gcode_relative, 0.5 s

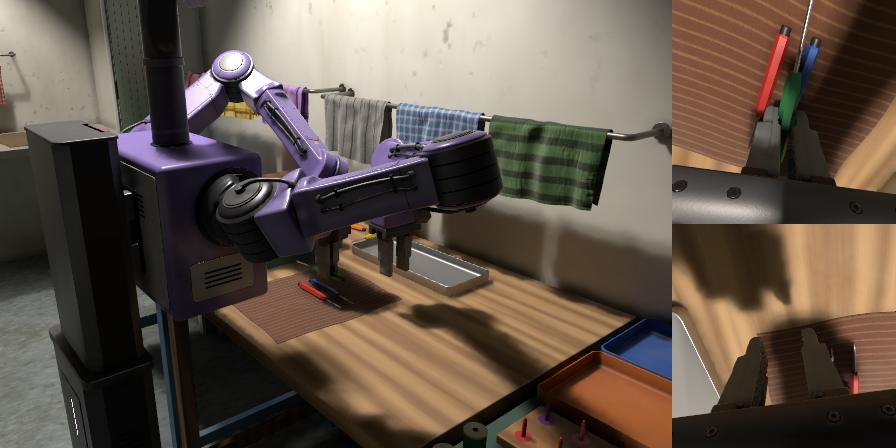R 410 -175 92, 0 0 -100, -100 1 0, 34. L 344 -43 59, 0 0 -100, 99 14 0, 13. Base. Camera -330 -939 536, 58 75 -32, 79 -62 -1

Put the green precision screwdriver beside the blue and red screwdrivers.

T2 G91 G1 X-5.0 Y-5.8 Z-29.5 A0.3 B0.1 C-6.2 S10.9
